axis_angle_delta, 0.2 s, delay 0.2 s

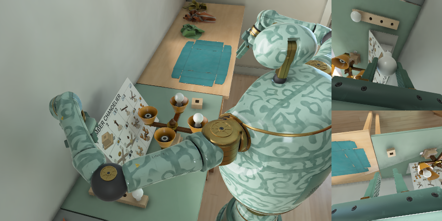R 478 -367 326, 35 33 -88, -68 73 0, 31. L 458 474 312, 18 -23 -96, 81 59 1, 43. Base. Camera -279 684 1047, 60 -46 -66, -63 -78 -3

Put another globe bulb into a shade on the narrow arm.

right position: 0.0 0.0 0.0
left position: 2.2 -6.9 3.5; rotation: 0.00 0.02 1.00 23.6; gripper: 3.3
base: 0.0 0.0 0.0
